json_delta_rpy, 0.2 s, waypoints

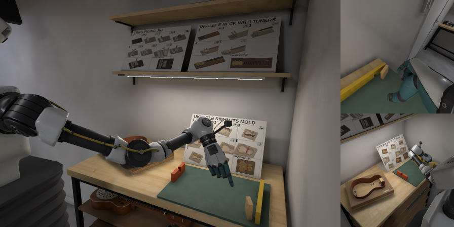R 375 -700 1010, 13 -40 -90, -95 -31 0, 50, tips 15 2 124, 15 91 125, 6 43 74, -10 40 66, -22 39 60. Base. Camera -369 -749 1414, 91 36 -21, 36 -93 0

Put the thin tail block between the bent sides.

{"arm": {"position": {"x": 7.4, "y": -7.6, "z": -8.3}, "rotation": {"roll": 0.5, "pitch": 0.4, "yaw": 0.0}, "thumb": {"thumb_x": -0.3, "thumb_y": 0.3, "thumb_z": -0.1}, "index": {"index_x": 0.1, "index_y": 0.3, "index_z": -0.1}, "middle": {"middle_x": 0.0, "middle_y": 0.0, "middle_z": -0.2}, "ring": {"ring_x": -0.1, "ring_y": -0.4, "ring_z": -0.5}, "little": {"little_x": 1.1, "little_y": 0.0, "little_z": 0.1}}, "base": {"forward": 24.3, "left": -27.9, "turn_left": -4.2}}
